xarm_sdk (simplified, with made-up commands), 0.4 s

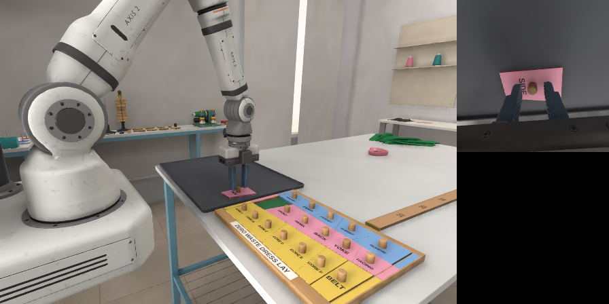R 470 54 34, 0 1 -100, 100 -9 0, 30. Base. Camera 54 -505 318, 54 80 -25, 83 -56 0
arm.set_servo_cartesian([469.6, 54.2, 34.1, -179.9, -0.5, 84.6])
arm.set_gripper_position(234)
base.move(0.0, 0.0, 0.0)

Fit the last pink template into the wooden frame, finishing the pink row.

arm.set_servo_cartesian([469.8, 54.3, 24.5, -179.9, -0.5, 84.6])
base.move(-0.2, 0.0, 0.0)
